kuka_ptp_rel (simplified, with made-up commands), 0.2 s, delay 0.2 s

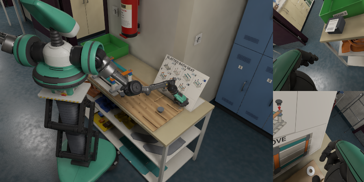R joints -1 43 26 54 5 -61 71, 247 -763 40, 0 0 -100, -19 -98 0, 20, tips 17 22 107, 17 71 108, 7 44 74, -10 40 66, -21 39 59. L joints 28 123 -54 139 58 -25 55, 329 378 281, 0 0 -100, -100 -1 0, 96, tips 15 12 123, 21 -106 124, 4 -106 125, -13 -107 122, -28 -104 102. Torso joints 370. Base. Camera -1022 -634 1220, 75 13 -65, 18 -98 2

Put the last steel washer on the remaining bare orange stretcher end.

R: PTP_REL {A1 0.15, A2 0.03, A3 -0.07, A4 -0.21, A5 -0.01, A6 0.09, A7 -0.04}
R: GRIP(19.8)
L: PTP_REL {A1 0.00, A2 -0.06, A3 0.07, A4 0.02, A5 -0.01, A6 -0.11, A7 0.03}
